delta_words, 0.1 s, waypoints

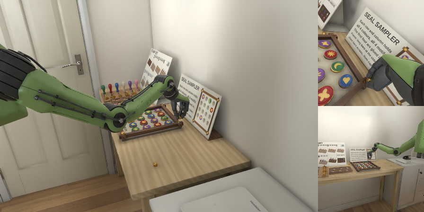R 65 493 1038, 0 100 0, 73 0 68, 7, tips 14 34 125, 24 57 125, 6 56 126, -10 43 56. Base. Camera 561, -3 39 92, 100 7 0

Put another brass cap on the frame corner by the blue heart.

R down 1 tipaway 0 close 7t501516495i499493497m500492496r500500500 B500500500
